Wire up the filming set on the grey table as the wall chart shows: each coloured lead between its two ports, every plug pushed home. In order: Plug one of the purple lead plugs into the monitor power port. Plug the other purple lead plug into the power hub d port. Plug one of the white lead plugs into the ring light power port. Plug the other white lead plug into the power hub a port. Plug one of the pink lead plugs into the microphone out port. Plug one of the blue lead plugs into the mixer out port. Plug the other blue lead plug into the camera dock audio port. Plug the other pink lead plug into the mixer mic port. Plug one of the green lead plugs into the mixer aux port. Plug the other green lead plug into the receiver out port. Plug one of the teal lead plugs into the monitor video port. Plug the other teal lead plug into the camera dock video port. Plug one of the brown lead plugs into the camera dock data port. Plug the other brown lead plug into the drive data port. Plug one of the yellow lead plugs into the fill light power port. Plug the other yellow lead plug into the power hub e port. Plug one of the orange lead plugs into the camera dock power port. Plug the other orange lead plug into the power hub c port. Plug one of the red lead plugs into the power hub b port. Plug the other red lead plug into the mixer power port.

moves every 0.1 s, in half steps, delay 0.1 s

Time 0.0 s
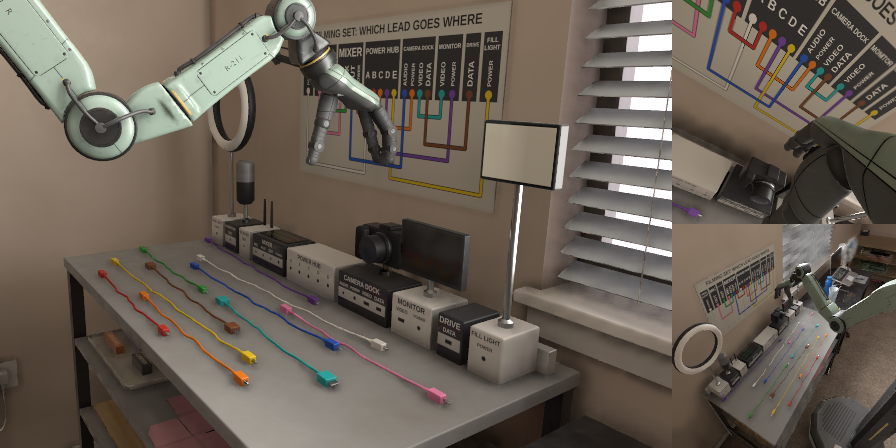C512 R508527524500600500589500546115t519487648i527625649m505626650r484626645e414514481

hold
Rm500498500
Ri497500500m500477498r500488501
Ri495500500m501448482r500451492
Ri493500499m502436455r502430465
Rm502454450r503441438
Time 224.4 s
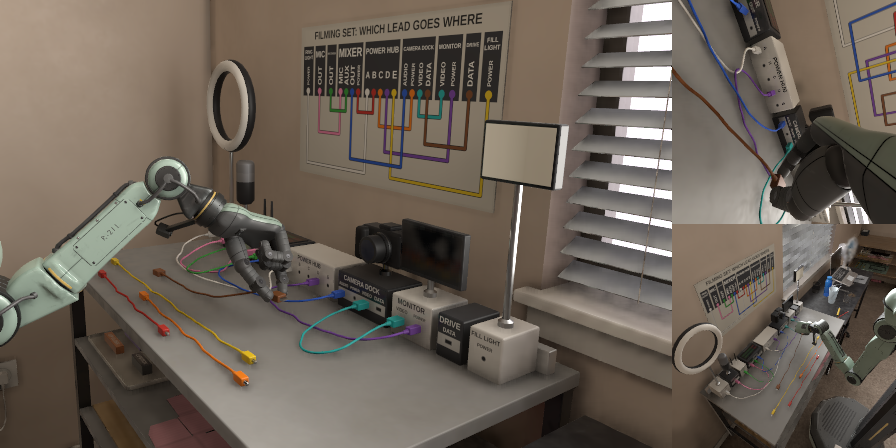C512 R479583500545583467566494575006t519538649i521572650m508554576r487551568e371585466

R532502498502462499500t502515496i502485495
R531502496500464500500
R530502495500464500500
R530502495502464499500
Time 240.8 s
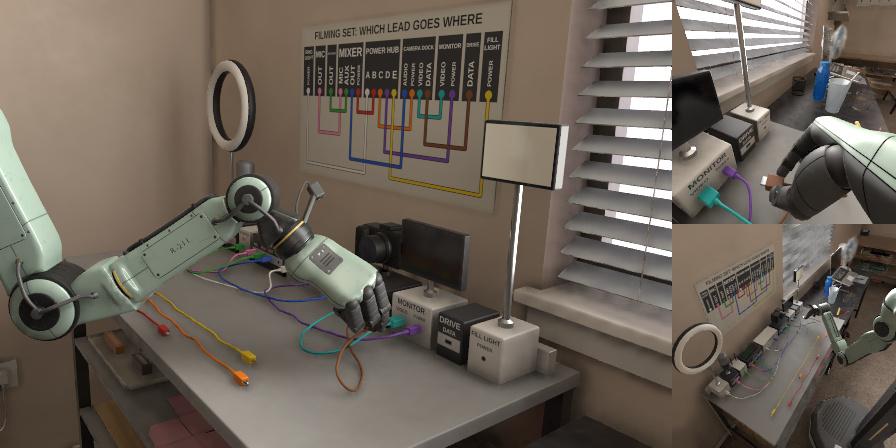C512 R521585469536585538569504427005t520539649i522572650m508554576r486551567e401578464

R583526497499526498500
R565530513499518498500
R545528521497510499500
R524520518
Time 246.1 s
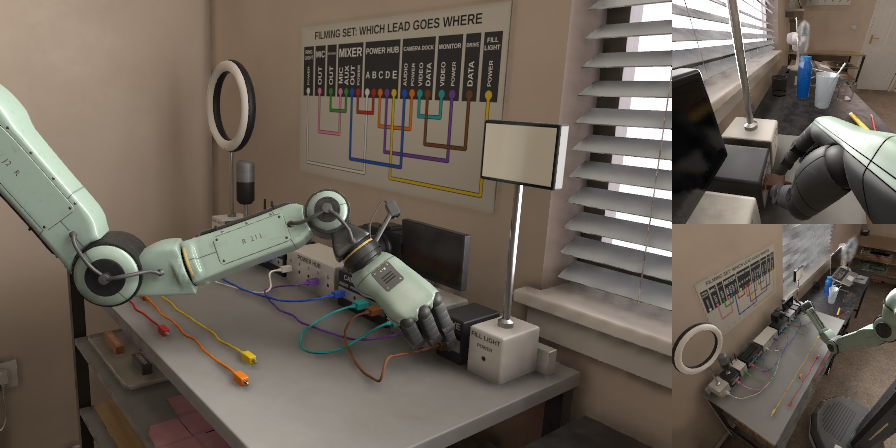C512 R546592472546584528548503412004t520540648i522573651m508554576r487551568e419568470

Ri502485495
Rt507514496i502486496
R499502498t506514496i502487496
Rt504510497i501490497
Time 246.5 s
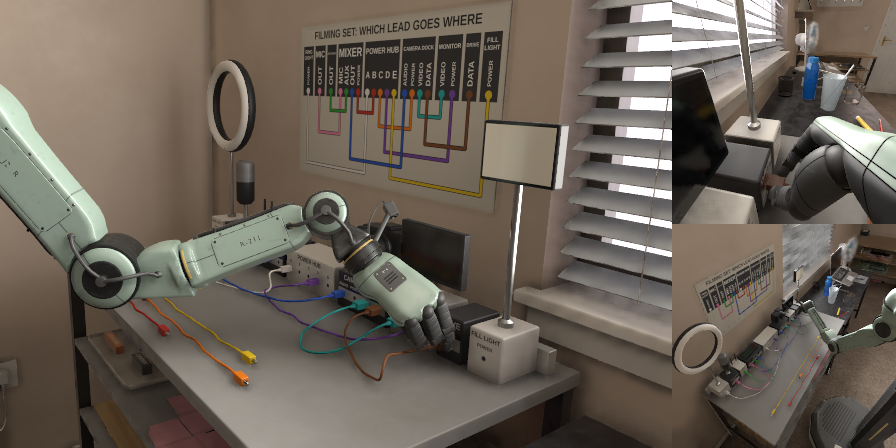C512 R546592472545584529550503414005t521539649i521572650m508554576r487551568e419568470

R503500501500500500500t501503499i500497499
R503500503t499500500i499500500
Rt500499500i500501500
R500496500
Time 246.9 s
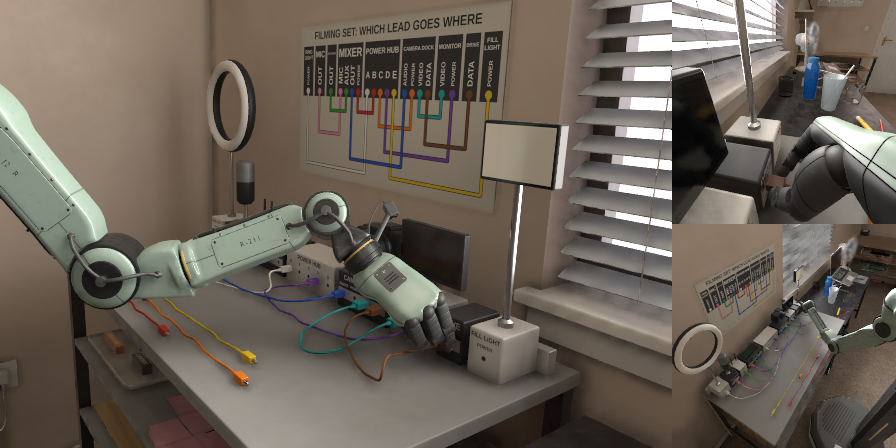C512 R546592472545584529550503414007t520537649i521573651m508554576r487551568e419568469

R497494499t501499500i500501500
R494490496t501498500i500503500
R491486493t500498500i499503499
R488484492t500499500i500503499m500500502r500499502
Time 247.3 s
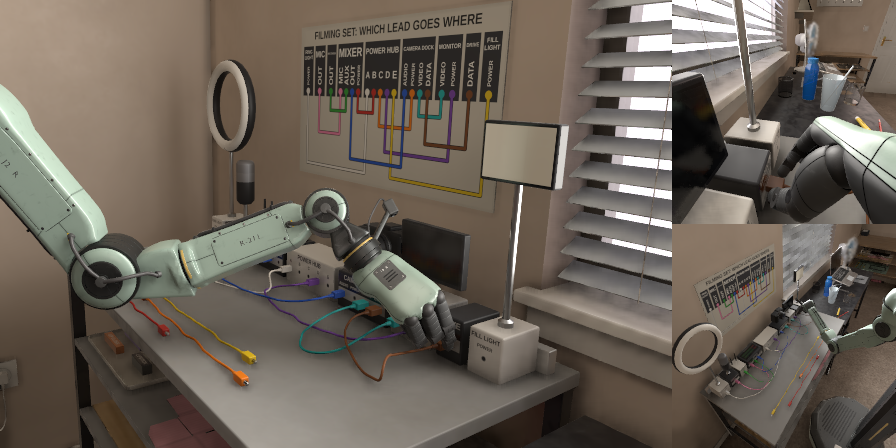C512 R545591471546584529550503414010t521535649i521575651m508554576r487551568e418568469

R487484490t499500500m500499506r500498506
R487484490m500499505r500497508
R493490492m500499508r500498508
Ri500499500m500500505r500499506
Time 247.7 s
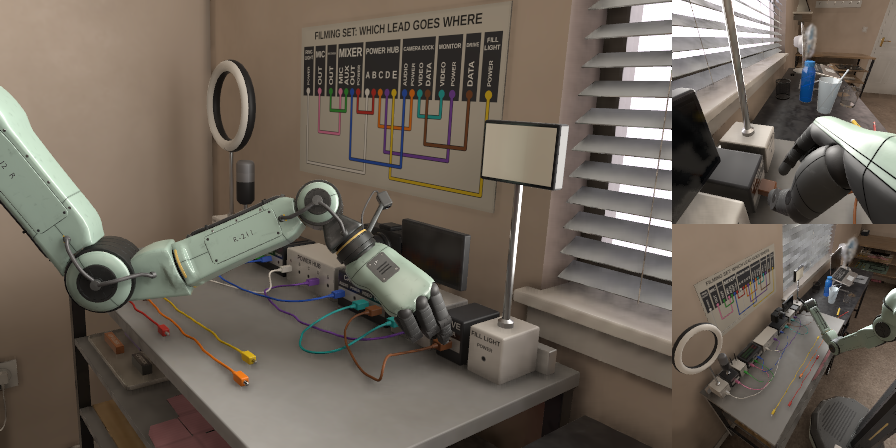C512 R543588470546584529550503414011t520535649i521578650m508553581r487549573e417569468

Rm499501505
Rm499500503
R498500501501498502500t500502500m500500504r500500501
R483496500498492505500t500504500i500497500m500500503
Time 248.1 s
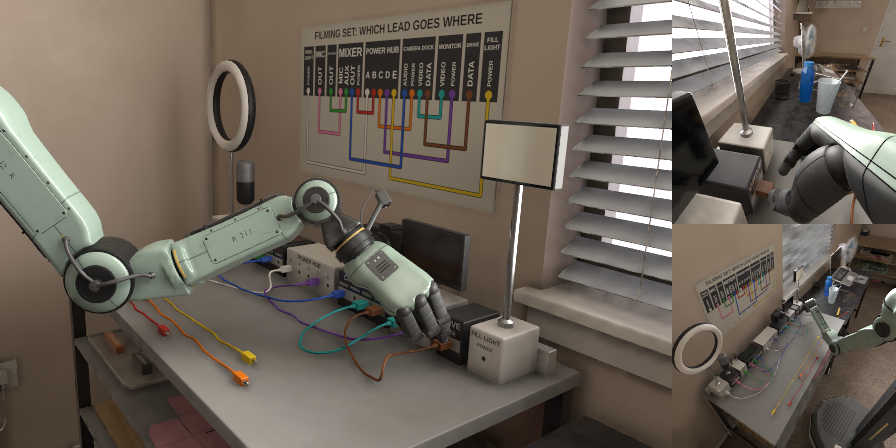C512 R542587469545584529551503414011t520535649i521577650m508552587r487548579e417569468

R470494499494486507500t500504499m500500501
R461494500491478510500t500501500i499500500m500500501
R458492502488474513500i500501500
R460490501488472513500t500503499i500497499m500500499r500500499
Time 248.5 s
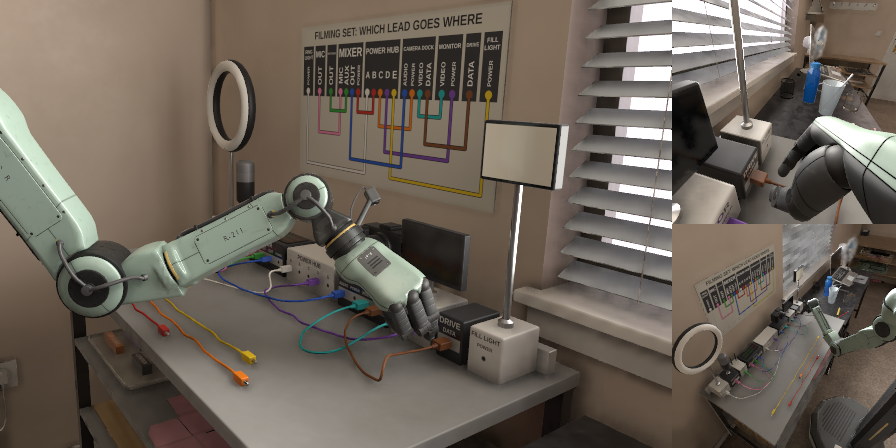C512 R536586469538588530559502419006t520539648i521575650m508552589r487548580e414571467

R461494500486470514500t499500500i500499500m499500500r500501500
R464494501485470512500t500501500m499500500
R465492503485470512500t500504499i500497499m500500499r500500499
R467492502483472511500t501510498i501491498m501500496r500500496
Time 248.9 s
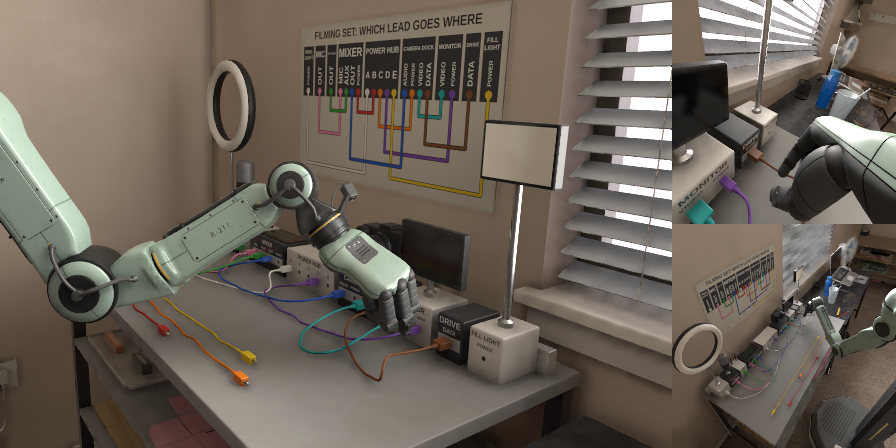C512 R527585470523594527575501434006t519539648i521574650m507552589r487549579e412572466

R469494504483472511500t500499500i500501500m501500500r500500501
R469496504484470508500t500501500i500499500m500500501r500500501
R469494504484470508500t499493502i499505502m500500503r500500503
R467496504481472507500
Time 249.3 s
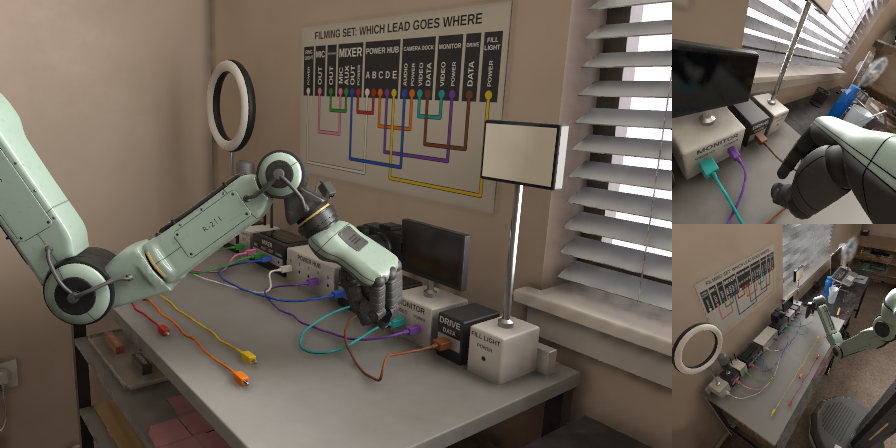C512 R518584470509598516589499455000t520542648i521571649m508552589r487549579e410573465

R470494505481472506500
R470496505483470505500t500499500
R469496504483470505500
R467496504480472504500
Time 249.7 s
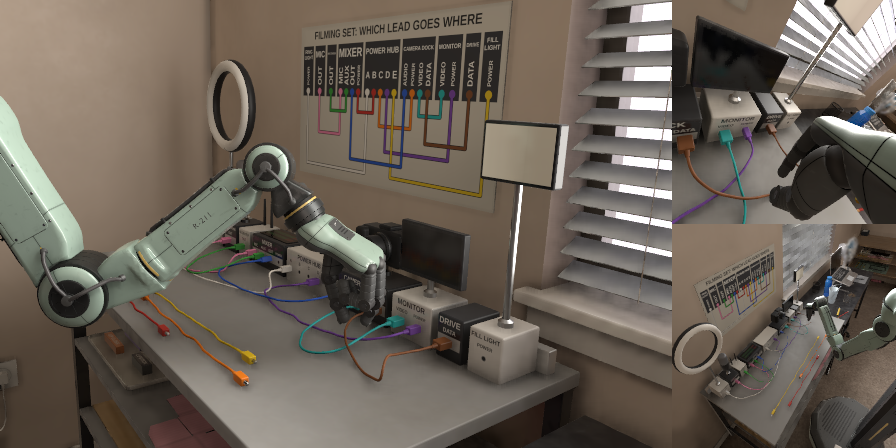C512 R511583471503600503597498477006t519538649i521574651m508552590r487549580e407575466

R467494504481472501500
R467494504481472501500
R465496505481472501500
R465498505480470499500
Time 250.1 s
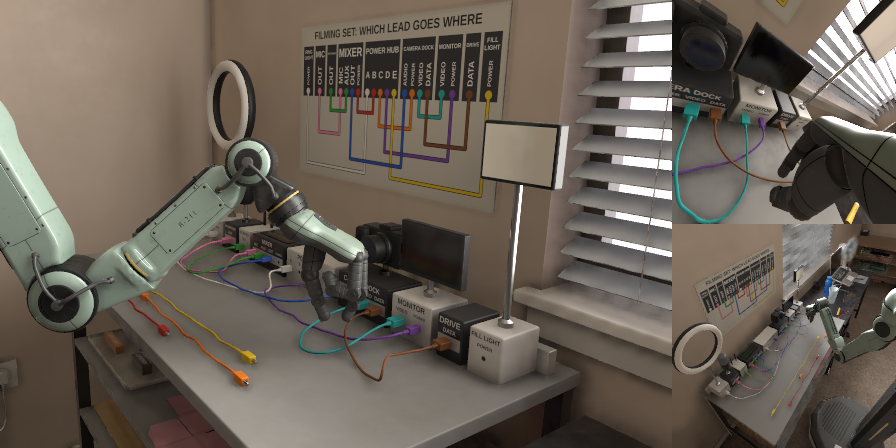C512 R504581471503599490600497496006t519539649i521574651m508552590r487549580e404576466

R465498505481470497500
R463496504481472497500
R461496505481472497500
R461496505483472494500
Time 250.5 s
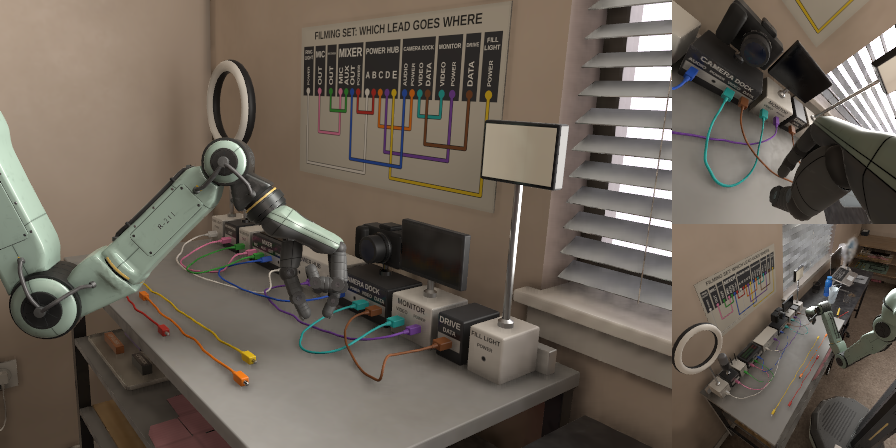C512 R495580471510596475597496522006t519539649i521574651m508552590r487549580e394580466

R460496503482472492500
R456496502484472491500
R454498503484472491500
R451498502483472490500
